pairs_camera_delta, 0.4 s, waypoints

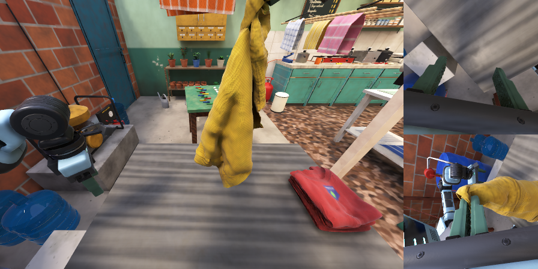R 117 -230 215, -86 41 30, 43 26 87, 4. L -306 134 385, 0 81 59, 65 45 -61, 70. Base. Head 0 36. Camera 529, 0 -81 -59

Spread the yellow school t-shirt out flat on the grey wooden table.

R: position x=+2 y=-3 z=+0 rotation rx=-14.4 ry=+6.8 rz=+4.9 grip=+2 | L: position x=+0 y=+0 z=+0 | base forward=+0 left=+0 turn_left=+0.0
